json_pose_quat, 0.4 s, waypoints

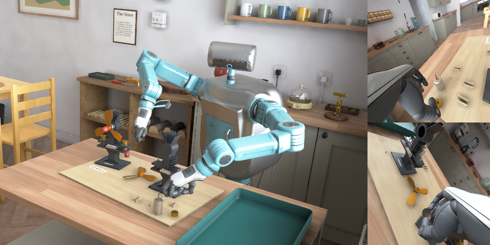R 526 -78 128, -4 -21 -98, 77 62 -16, 12, tips 17 27 107, 18 65 108, 6 45 65. L 625 363 88, -6 -34 -94, -98 17 0, 22, tips 17 -21 106, 17 -72 108, 6 -44 74. Base. Camera 1312 1338 707, -55 -78 -29, -83 56 7
{"right": {"position": [0.526, -0.078, 0.128], "rotation": [0.029, 0.424, 0.899, -0.103], "gripper": 0.012, "thumb": [0.017, 0.027, 0.107], "index": [0.018, 0.065, 0.108], "middle": [0.006, 0.045, 0.065]}, "left": {"position": [0.625, 0.363, 0.088], "rotation": [0.133, 0.633, -0.754, 0.113], "gripper": 0.022, "thumb": [0.017, -0.021, 0.106], "index": [0.017, -0.072, 0.108], "middle": [0.006, -0.044, 0.074]}, "base": [0.000, 0.000, 0.000]}

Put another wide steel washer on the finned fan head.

{"right": {"position": [0.555, 0.086, 0.141], "rotation": [-0.022, 0.538, 0.843, -0.003], "gripper": 0.000, "thumb": [0.017, 0.029, 0.106], "index": [0.018, 0.061, 0.106]}, "left": {"rotation": [0.133, 0.633, -0.754, 0.112], "thumb": [0.016, -0.022, 0.106], "index": [0.017, -0.073, 0.107], "middle": [0.006, -0.044, 0.073]}}
